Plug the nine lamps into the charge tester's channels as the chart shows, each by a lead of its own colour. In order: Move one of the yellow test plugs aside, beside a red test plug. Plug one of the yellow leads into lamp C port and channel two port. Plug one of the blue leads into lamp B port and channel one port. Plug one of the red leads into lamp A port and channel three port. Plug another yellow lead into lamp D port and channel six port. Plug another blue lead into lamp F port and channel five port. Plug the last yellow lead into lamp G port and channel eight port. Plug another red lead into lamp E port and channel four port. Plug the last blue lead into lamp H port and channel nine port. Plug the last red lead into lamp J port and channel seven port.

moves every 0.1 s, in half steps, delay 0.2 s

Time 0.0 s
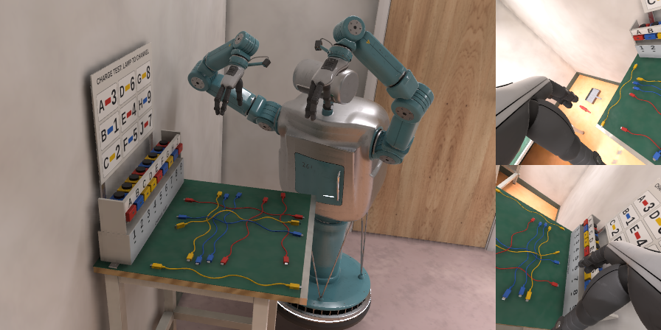C526 R488640645500600500446500416096t515488623i521606624m504606625e459632710 L548611564500600500554500584096t515512623i521394624m504394625e617609582

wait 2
R500502500 L500502500
Re500496506 Le506496497
Re500492508 Le507492496
R500500500e500490511 L500500500e508488497
Re500490511 Le510488496
R499502499e502488513 Le513486496
Re502484516 Le513484496
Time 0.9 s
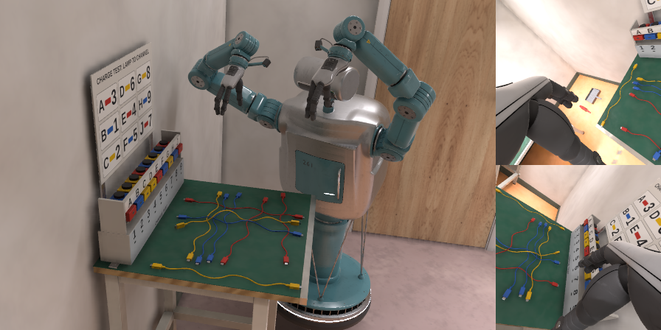C526 R488641645500600500446500416096t515488623i521606624m504606625e460631712 L548611564500600500554500584096t515512623i521394624m504394625e619607581

R500502500e502482516 L500502500e514482494
Re502480518 Le515480495
Re503478520 Le515478495
Re503478520 Le515478495
Re503476520 Le517476497
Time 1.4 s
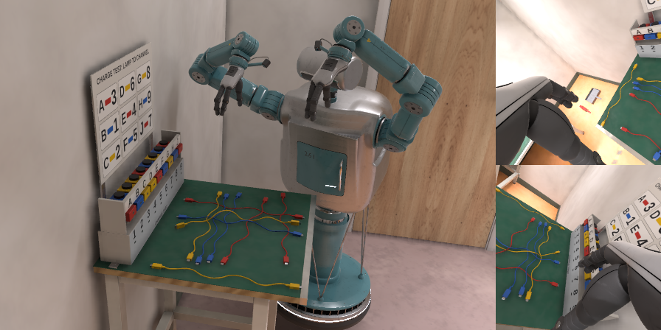C526 R488641645500600500446500416096t515488623i521606624m504606625e460626717 L548611564500600500554500584096t515512623i521394624m504394625e623602580

Re503474520 Le517476497
Re503472520 Le516474498
Re505472518 Le516472498
Re505472518 Le516472498
Re505470518 Le514472500
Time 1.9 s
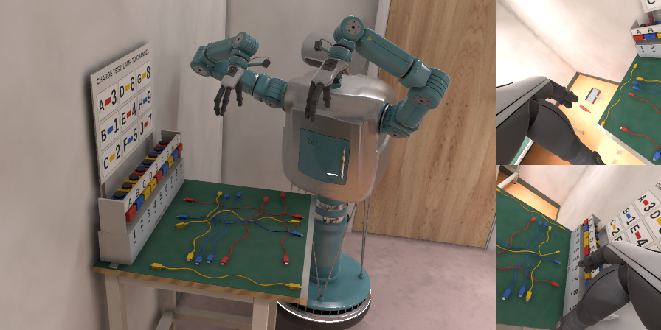C526 R488641645500600500446500416096t515488623i521606624m504606625e461619722 L548611564500600500554500584096t515512623i521394624m504394625e627596580

Re506470517 Le514472500
Re505470515 Le513472501
Re505470515 Le511474500
Re504470513 L500500500e511474500
Re504470513 Le510474501
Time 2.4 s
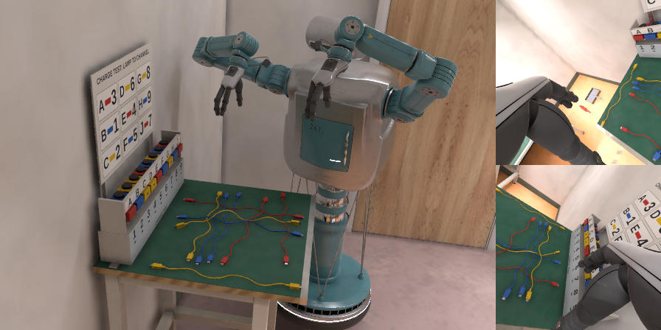C526 R488641645500600500446500416096t515488623i521606624m504606625e462611726 L548611564500600500554500584096t515512623i521394624m504394625e630588580

Re504472510 Le510474501
R500498500e503476508 Le507478501
Re503476508 L500498500e507480501
Re503480506 Le506482500
Re503482506 Le504482501
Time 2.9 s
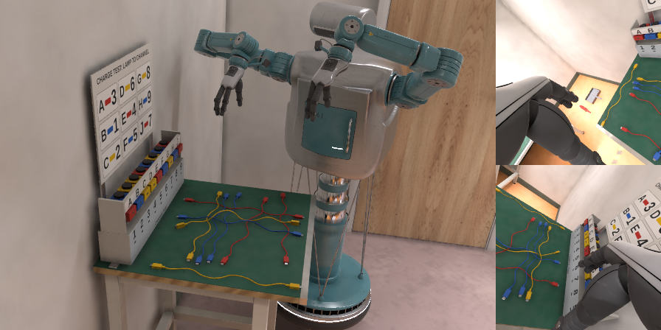C526 R488641645500600500446500416096t515488623i521606624m504606625e463604728 L548611564500600500554500584096t515512623i521394624m504394625e633582580

Re501484504 Le504486501
R501498501e501486504 L501500501e503490500
Re501490504 Le503490500
L500496500
hold
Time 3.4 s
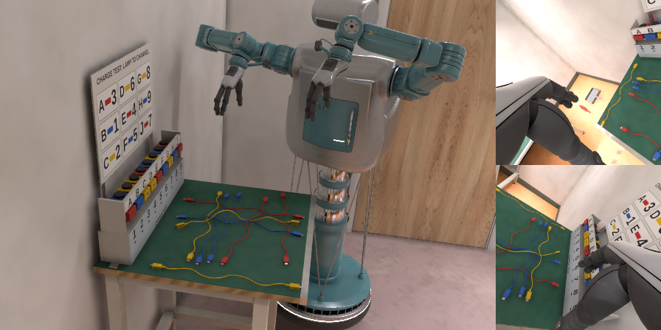C526 R488641645500600500446500416096t515488623i521606624m504606625e464600729 L548611564500600500554500584096t515512623i521394624m504394625e633579580

hold
L500498500
hold
hold
hold
L500500500
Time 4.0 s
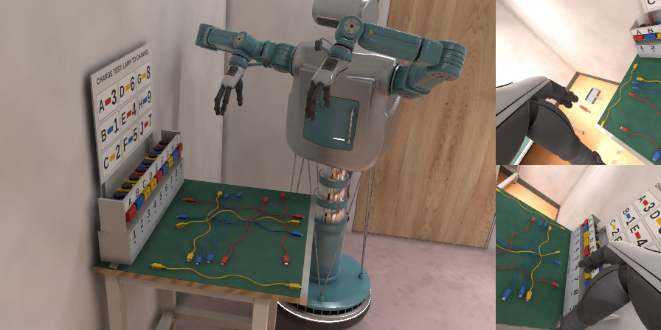C526 R488641645500600500446500416096t515488623i521606624m504606625e464600729 L548611564500600500554500584096t515512623i521394624m504394625e633578580

B502503496
B505509488
B508515479
B512522471
B515528463
B519533455
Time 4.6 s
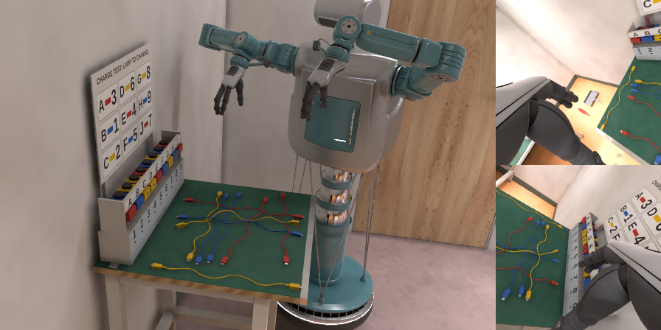C526 R488640646500600500441500419096t515488623i521606624m504606625e469600731 L544611561500600500559500581096t515512623i521394624m504394625e630578572

B522537448
B525542441
R498500499 B527546435
B530549431
B532552427
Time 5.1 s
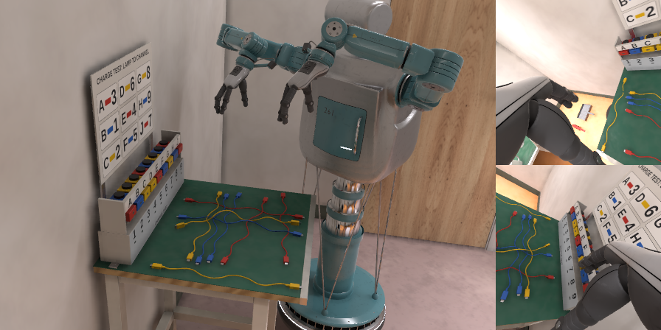C526 R491640646500600500426500433096t515488623i521606624m504606625e489600733 L528611552500600500574500567096t515512623i521394624m504394625e614578545

B534555423
B535556420
B536557418
B536558418
B536558418
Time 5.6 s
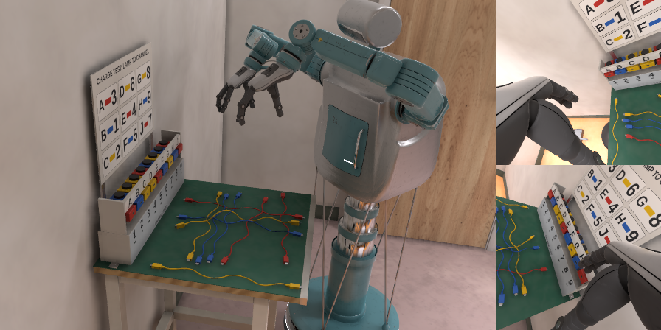C526 R494640646500600500409500458096t515488623i521606624m504606625e518600730 L502611545500600500591500542096t515512623i521394624m504394625e583578514

B535557419
B534555421
B533553425
B531551428
B529548433
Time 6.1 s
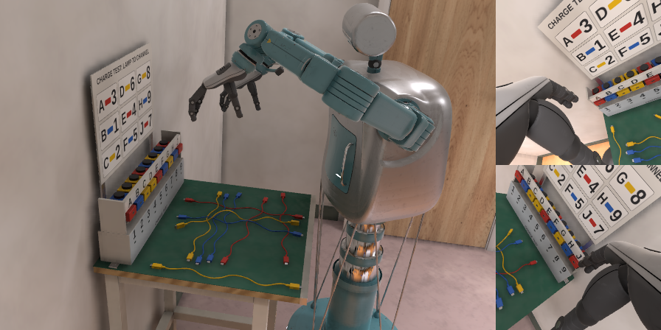C526 R497640645500600500401500487096t515488623i521606624m504606625e545600718 L475611546500600500599500513096t515512623i521394624m504394625e542578492

B526544438
B523540444
B520536451
B517530458
B514524466
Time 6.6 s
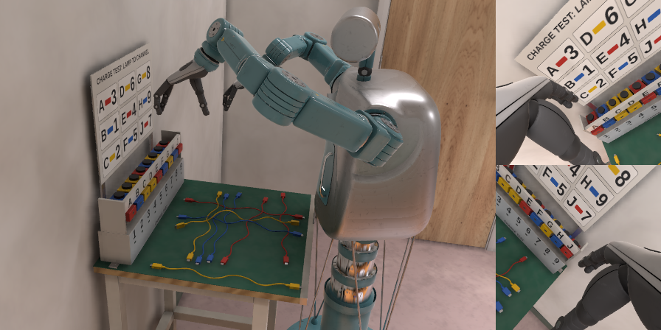C526 R499640643500600500400500509096t515488623i521606624m504606625e563600703 L455611552500600500600500491096t515512623i521394624m504394625e509578484

B511519474
B507513483
B503506491
hold
hold
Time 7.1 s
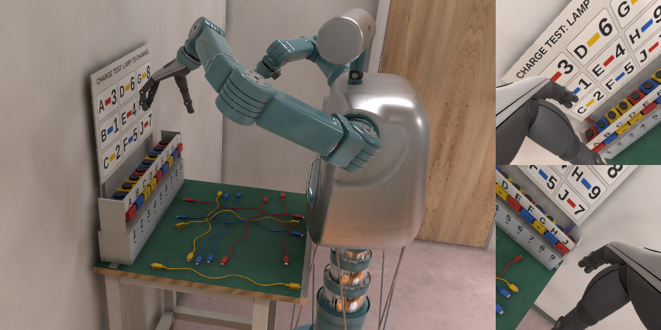C526 R500640642500600500402500518096t515488623i521606624m504606625e568600697 L448611555500600500598500482096t515512623i521394624m504394625e496578483

hold
hold
hold
hold
hold
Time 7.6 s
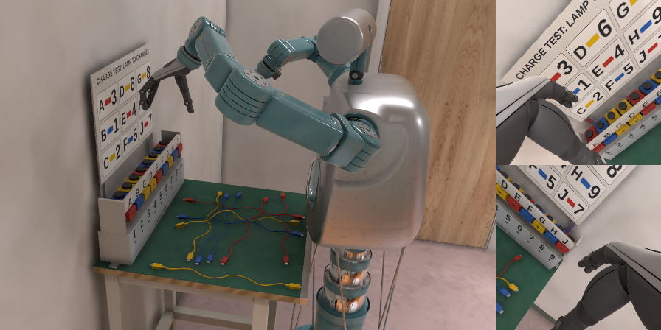C526 R500640643500600500402500518096t515488623i521606624m504606625e568600697 L448611556500600500598500482096t515512623i521394624m504394625e496578483

E509504
E529512
E549521
E553522
E538516
hold
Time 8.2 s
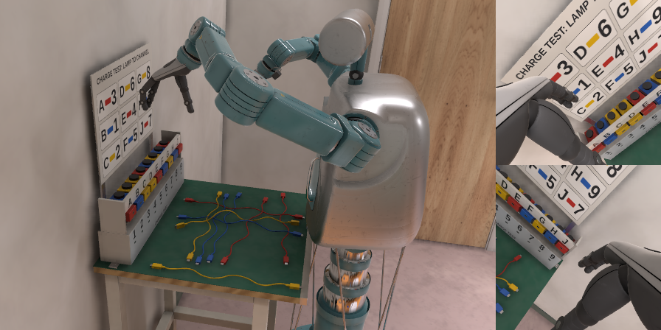C526 R500640643500600500402500518096t515488623i521606624m504606625e568600697 L448611556500600500598500482096t515512623i521394624m504394625e496578483

hold
hold
hold
hold
hold
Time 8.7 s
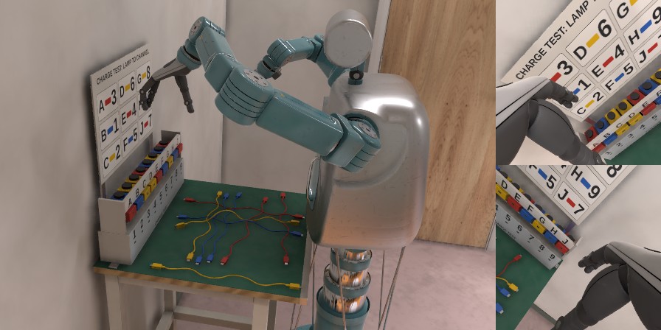C526 R500640643500600500402500518096t515488623i521606624m504606625e568600697 L448611556500600500598500482096t515512623i521394624m504394625e496578483

hold
Li499500500m500508500
Li497500500m500530494
Li495500500m501553474
Li495500500m502552453
Lm502532456
Lm501511474
Lm501502491
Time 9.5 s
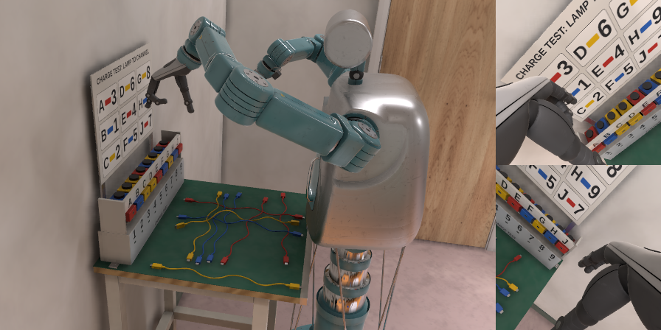C526 R500640643500600500402500518096t515488623i521606624m504606625e568600697 L448611556500600500598500482072t515512623i516395624m506454584e496578483

hold
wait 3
Ri499500500m500491500
Ri497500500m500470494
Ri495500500m501447474
Ri495500500m502448453
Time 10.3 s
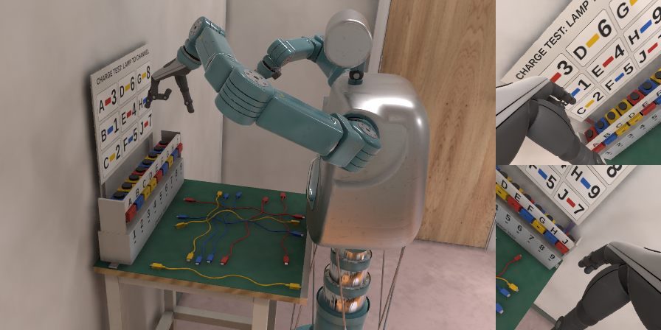C526 R500640643500600500402500518096t515488623i520606624m504595625e568600697 L448611556500600500598500482072t515512623i515395624m507456575e496578483

Rm502468456
Rm501489473
hold
hold
Rm500500499
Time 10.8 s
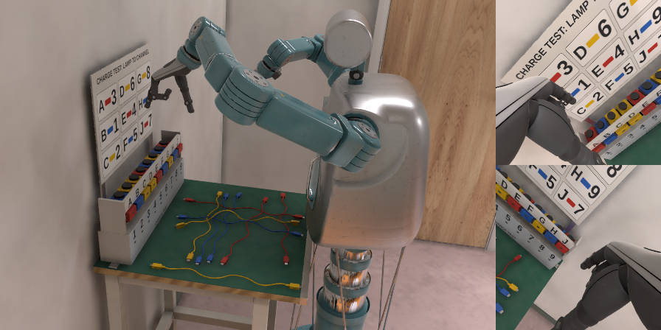C526 R500640643500600500402500518072t515488623i515605624m506544575e568600697 L448611556500600500598500482072t515512623i515395624m507456575e496578483

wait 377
R492508499502496502500t500502501i500492502 L503514504498504502500t500498501i500508502
R484516499504490501500t500507502i500487502 L507532505494508503500t500493502i500513502
R479524498509486502500t500512501i500484497 L512550508491512506500t500488501i500516497
R479530496511484504500t500512501i500488494 L514560510489516506500t500488501i500512494
R480536493513480504500t500510500i500489487 L517574513487520508500t500490500i500511487
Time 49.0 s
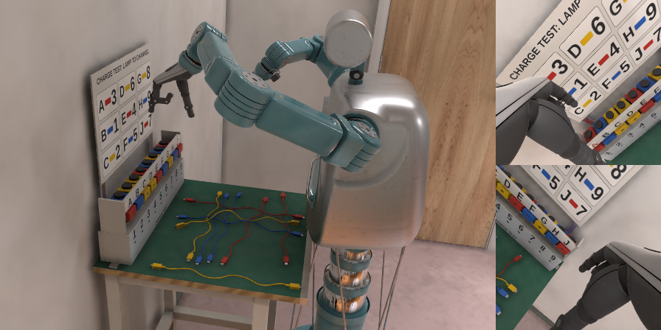C526 R497643642499600503401499512060t515493624i515592625m506544574e567600697 L449617557497600496597502477060t515507624i515408625m507456575e495581483

R480540493513476506500i500489485 L519588515486524511500i501511485e488526502
R480544491515474505500t500502498i501489489 L522596518484528511500t500498498i501511489e487528505
R482548491516472507500t500505493i501490494 L524598518484528511500t500495493i501510494e485530509
R484548491518472507500t500510486i501491498 L526600518484528511500t500490487i501509499
R488550490518472507500t501511483i501495499 L526602518482528512500t501489483i501505499
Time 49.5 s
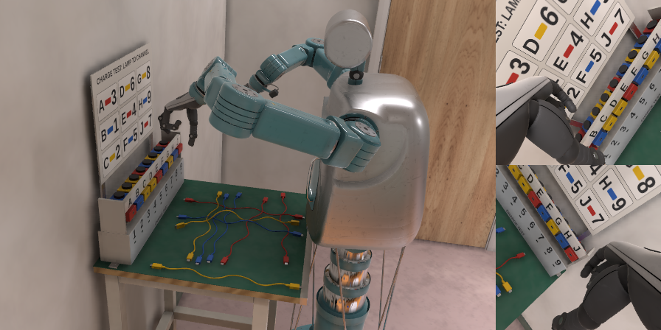C526 R492654641492599515401494490039t515505624i516574608m506544574e562603696 L454639560486598485590506456039t515495624i516426608m507456575e491588484

R492548489518470507500t501510487i501495500 L524602518482530512500t501490487i501505500
R494548489515470505500t501509493i500495500 L523602516484530513500t501491493i501505500
R498548488515472505500t501510498 L525602516484528513500t501491497i500504500e484544534
R500550488518472507500t501509500i499500500 L525602516482528512500t501490499i499500500e485542537
R504548489518470507500t500502499i501496498m500500499 L523602516482528512500t500498499i500504498m500500499e487548537
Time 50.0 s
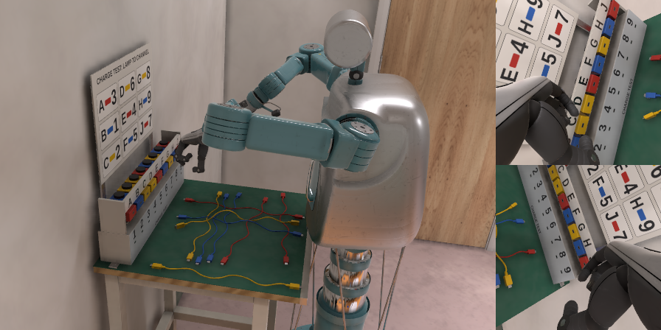C526 R489667639482595527407492464018t517521606i517566608m506544574e559608696 L460666564470592475574506433019t517479607i518435608m507456575e487599490

R506550489518470507500t500499500i500499500m500500501 L521602516484528511500t500501500i500501500e489556539
R510548486516472507500t500501500m500500501 L513602518486526511500t500499500e491558540
R512550486515472505500t501503500m500500501e491518498 L502602520486522511500e494560542
R516546487515472505500t501504500 L484592521489518508500t501496500e499558539
R518544488515474505500t500504499i500496499m500500499 L471582522493512505500t500498499i500502499e502552532
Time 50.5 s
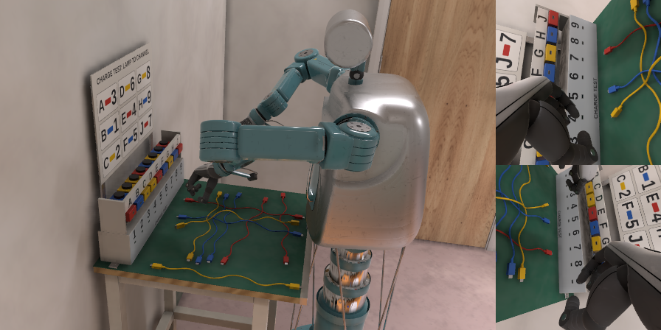C526 R490679636468588534420494440013t517526607i518565607m506543575e557613695 L463692569455584471556501417013t517474606i518436608m507456574e484613501

R520538488513478504500t500508497i501491496m500500497 L463568519496508503500t500493498i501507497m500500498e504546524
R517534491511482504500t500501500i500499500m500500499 L461552517t500499500i500501500m499500500e504536520
R511528492509486502500i499503501m500500501 L464536513t500499501i499498501m500500501e506534509
R507522495507488503500 L471528509e506536499
L483514505m500500501e505526495
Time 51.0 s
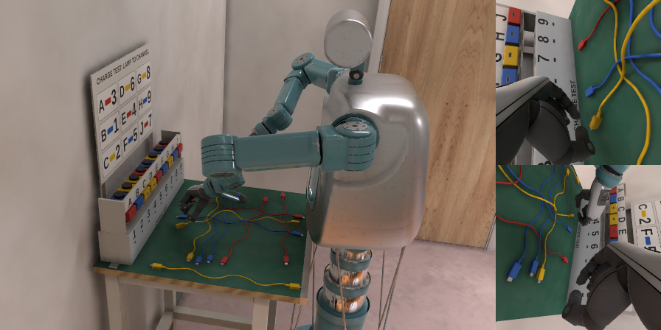C526 R494689633458583537433499426007t518531606i518562607m506543573e556618695 L454709574451582470551499414008t517470606i518438607m506456573e485625508

R502504500 Li500499500e501510496
hold
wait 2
L499510496
L497522496500498502500
L497530496
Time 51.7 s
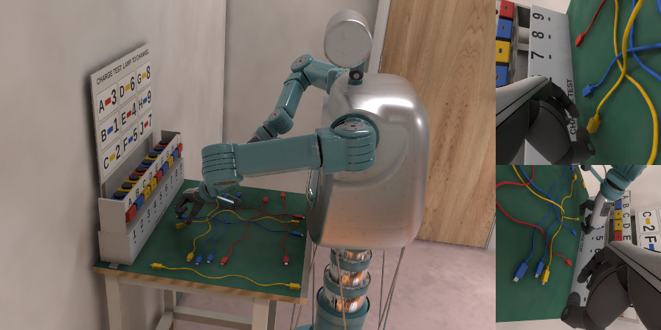C526 R495690633456582537435500424010t518529606i518564608m506543574e556619695 L452710574451582471551500414009t517470606i518436608m506456574e485629507

L500530498
L500524500
L500520500
hold
R498502500 L502510500
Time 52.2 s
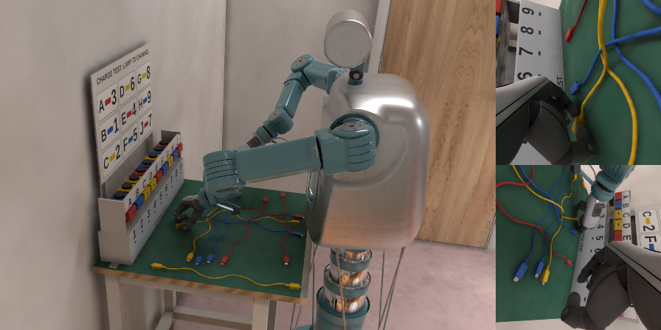C526 R495690633456582537435500424010t518529606i518564608m506543574e556619695 L451717573450581470552500414009t517470606i518436607m506456574e487633508

Lt501501501
Li500499502
Lt502501501
L502506500
L504502499t502501501i499498502
L504500499t501496501i500504501
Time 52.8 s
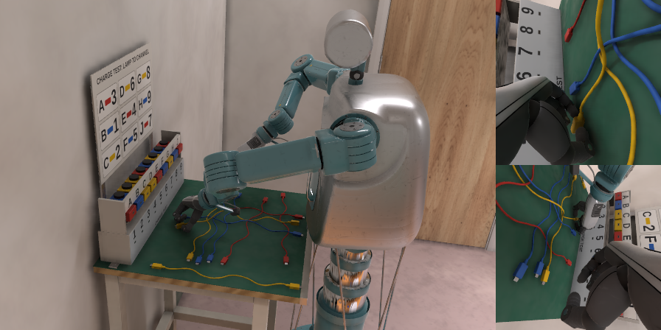C526 R495690633456582537435500424010t518529606i518564608m506543574e556619694 L451717574450582471552501414009t517470606i518436607m506456574e487634508

L502500500t500495500
Li501505500
Li501506500
Li501505500
Lt500499500i500505500
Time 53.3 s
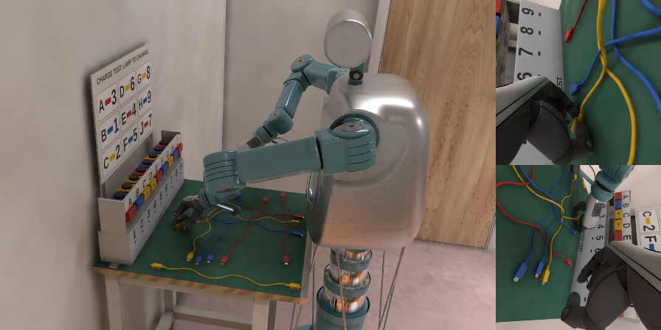C526 R494690633456582537435500424010t518529606i518564608m506543574e556619695 L452716574450582471551501414002t517466606i518440608m506456574e487633507

Lt500498500i500505500
Lt500500499i500502499
Lt501496498i501505497m500500498
Lt502493495i502508494m500500497
Lt501493496i501507495m500500497
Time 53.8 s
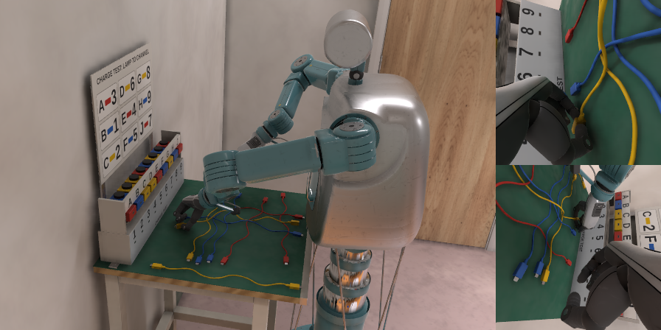C526 R494690633456582537435500424010t518529606i518564608m506543574e556619695 L452716574450582471551500414000t517465606i519444608m506456574e487633507

Lt501495497i501506496m500500497
Lt500498499i501503499m500500497
Lm500500497
Lm500500497
Lt500497499i500504498m500500497
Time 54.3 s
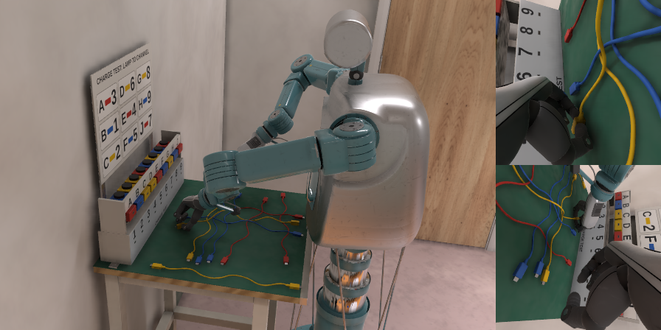C526 R494690633456582537435500424010t518529606i518564608m506543574e556619694 L452716573450582471551500414000t518465605i519445607m506456569e487633507

Lt500496498i500505497m500500497
Lt500495498m500500497
L500498500t500498499i501503498m500500497
L500492500
L500486500m500499498
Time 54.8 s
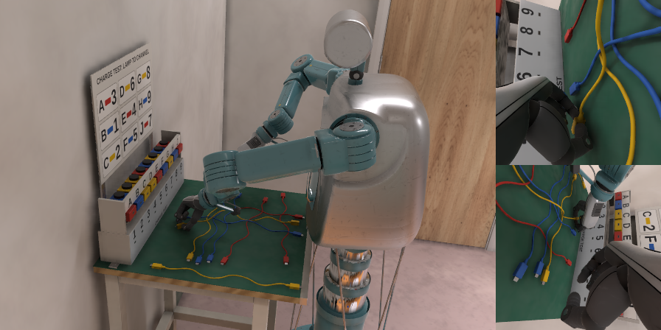C526 R494690633456582537435500424010t518529606i518564608m506543574e556619695 L452716573450582471551500414000t518465605i519445607m506456564e487633507

L500480500t500496499i500505498
L500484498
L500492498
hold
hold
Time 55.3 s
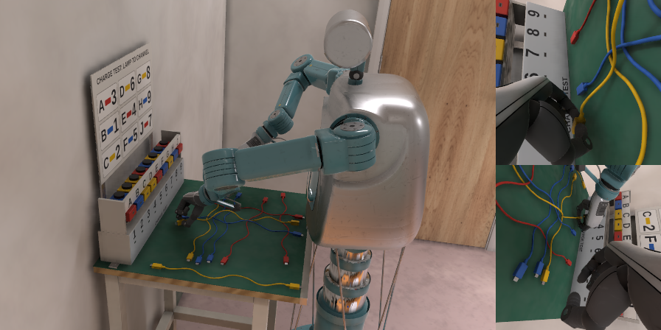C526 R494690633456582537435500424010t518529606i518564608m506543574e556619695 L452713573450582471551500414000t517465606i519445608m506455563e486631506

L498488509500508500500
L495476519500516498500
L497474527500526498500
L498482535500532500500
L497486539500536500500
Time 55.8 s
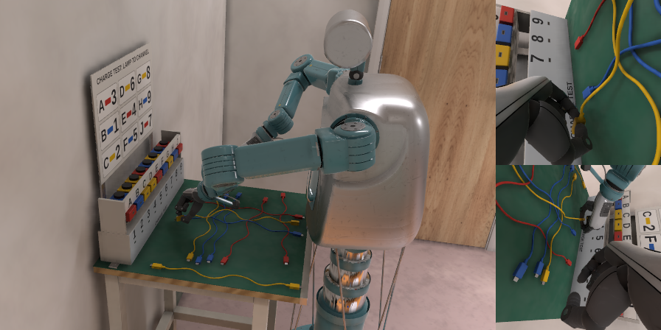C526 R494690633456582537435500424010t518529606i518564608m506543574e556619695 L451709577448582476542500409000t517465606i519445608m506455563e485628506

L497488541500536500500
L497490541498538498500
L499496541494538499500e499490518
L500500543490536500500e501494526
L502504542488536500500i501505497e503492536
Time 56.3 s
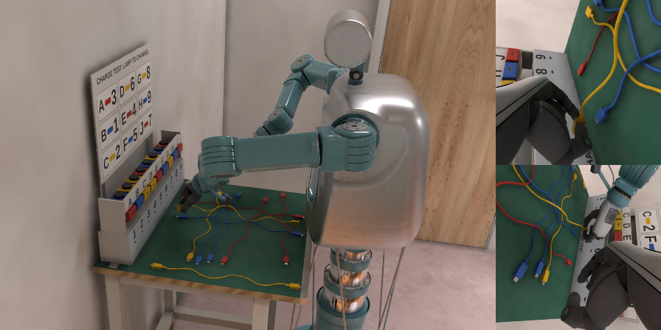C526 R494690633456582537435500424010t518529606i518564608m506543574e556619694 L450707588443582492510497401000t517465606i519445608m506455563e485624509

L502506542488536500500e503482548
L503510538486532501500e507478558
L501522528482524501500e510486563
L501530518480514502500e514496563
L501532508482506503500e513506548
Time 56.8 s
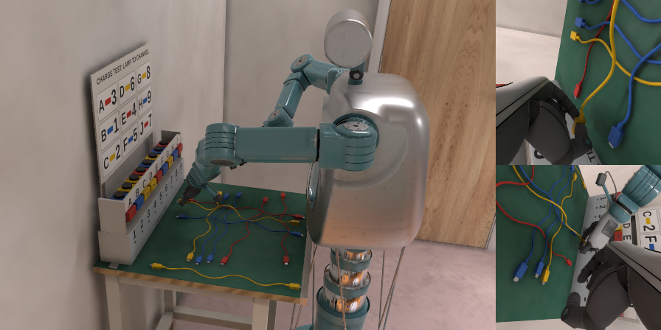C526 R494690633456582537435500424010t518529606i518564608m506543574e556619694 L451709598441581498481484403000t517465606i519445608m506455563e486620522

L501524504486502503500t501497499i501503499e511510535
L500514500492500501500t500499500i500501500
Lt500501500i500499500
L500500498t500502500
Lt500502500i500498499
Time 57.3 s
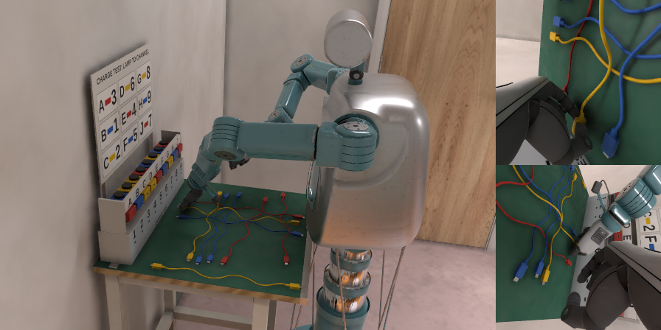C526 R494690633456582537435500424010t518529606i518564608m506543574e556619694 L451715599440579492479474406001t517465606i519444609m506455563e488621529

Lt500503501i500497500
Lt500506502i499493500m500500502
Lt500504500i499493500m500501506
Lt500502499m500502507
Lm500501508
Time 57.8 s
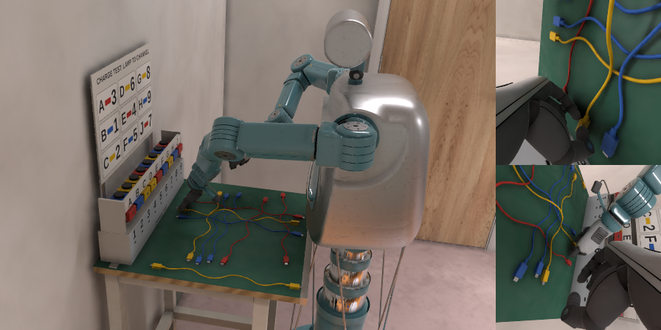C526 R494690633456582537435500424010t518529606i518564608m506543574e556619694 L451715599440579492479474406009t517471607i518438608m506456565e488621529

Lm500500506
hold
Lm500500502
hold
Lm500500501
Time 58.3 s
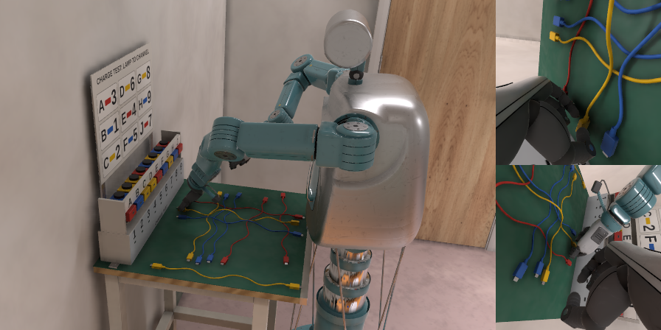C526 R494690633456582537435500424010t518529606i518564608m506543574e556619694 L451715599440579492479474406010t517471606i518436608m506457573e488621529

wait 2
L502496500508500499500
L502490502516500497500e489526453
L502486502524500496500e490538437
L500484502525500493500e494542434
L500482502525500493500e497538442
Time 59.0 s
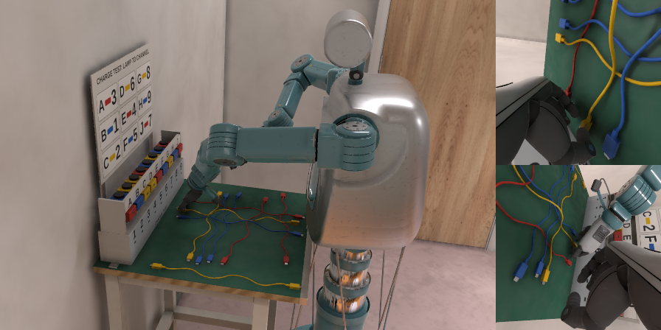C526 R494690633456582537435500424010t518529606i518564608m506543574e556619694 L451713599441581499479484404010t517471606i518435608m506457574e487626521

L500486502524500496500e501532453
hold
L500498500506500499500
hold
L500500500
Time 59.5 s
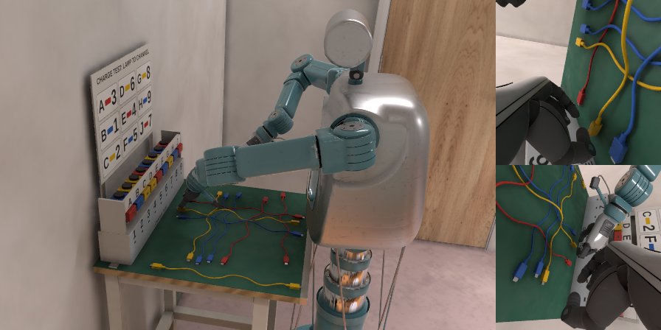C526 R494690633456582537435500424010t518529606i518564608m506543574e556619694 L452710600444582512479500402010t517471606i518435608m506457574e487632512

hold
L498502498500502500500
L493508495500506502500
L493514493500508502500
L495516495500508502500
L498516500
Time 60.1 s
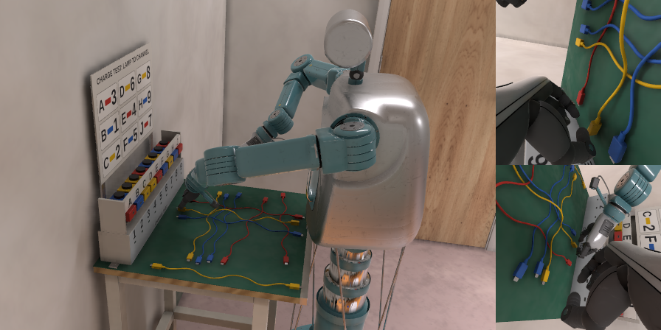C526 R494690633456582537435500424010t518529606i518564608m506543574e556619694 L451711600444582514476500403010t517471606i518435608m506457574e487632512

L499514506
L502510512
L503504516
L505500517
L505496515
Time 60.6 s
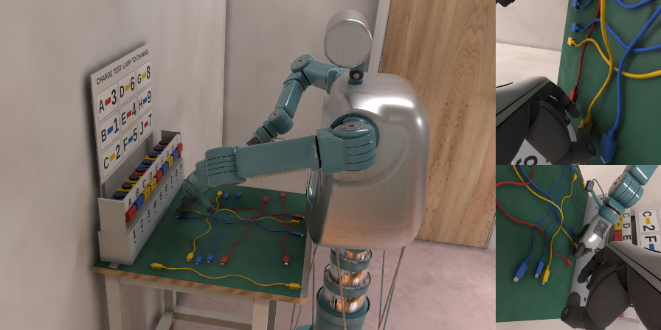C526 R494690633456582537435500424010t518529606i518564608m506543574e556619694 L450714601444581515474500404010t517471606i518435608m506457574e487633515

L503492508
L500486500
L499482496
L497480496
L499486496
